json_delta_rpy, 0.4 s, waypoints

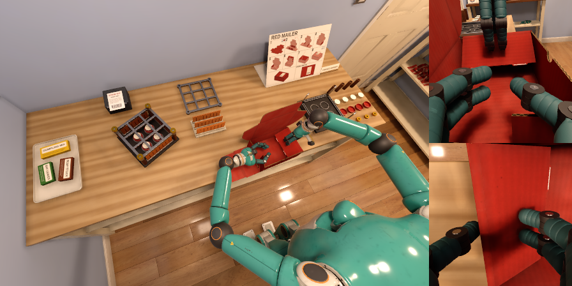R 513 -104 73, 1 3 -100, -5 100 3, 37, tips 0 -28 145, 12 26 146, -12 26 146. L 499 60 81, 5 -98 -19, -99 -2 -13, 18, tips 0 18 145, 12 -17 146, -12 -18 147. Base. Camera 275 500 974, 35 -21 -91, -34 -94 8

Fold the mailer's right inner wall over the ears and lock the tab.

{"right": {"position": {"x": 1.1, "y": -4.3, "z": -17.6}, "rotation": {"roll": -1.2, "pitch": -0.1, "yaw": 0.0}, "grip": 0.23, "thumb": {"thumb_x": 0.0, "thumb_y": 6.0, "thumb_z": -1.0}, "index": {"index_x": 0.0, "index_y": -3.0, "index_z": 0.0}, "middle": {"middle_x": 0.0, "middle_y": -3.0, "middle_z": 0.0}}, "left": {"position": {"x": -1.3, "y": 0.4, "z": -6.8}, "rotation": {"roll": -0.4, "pitch": -0.2, "yaw": -0.1}, "grip": 0.17, "thumb": {"thumb_x": 0.0, "thumb_y": 2.8, "thumb_z": 0.4}, "index": {"index_x": 0.0, "index_y": -0.4, "index_z": 0.1}, "middle": {"middle_x": 0.0, "middle_y": 1.2, "middle_z": 0.0}}, "base": {"forward": 0.1, "left": 0.2, "turn_left": 0.0}}
